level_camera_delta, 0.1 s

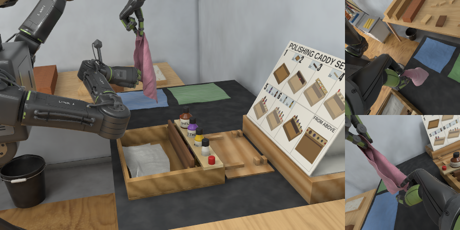R -174 390 1347, 11 43 90, 99 1 -12, 15, tips 15 26 124, 15 68 126, 6 44 75, -10 40 66, -22 39 60. L -140 232 1369, 26 97 6, 92 -23 -31, 0, tips 13 -38 125, 17 -52 126, 6 -45 63, -10 -43 56, -22 -42 51. Base. Camera 591, -2 39 92, 100 5 0

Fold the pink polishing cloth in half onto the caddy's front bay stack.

R498500503500500500494t500506500i500494500m500500500r500500500l500500500 L500500500t502486495i502513495m500500500r500500500l501500501 B500500500
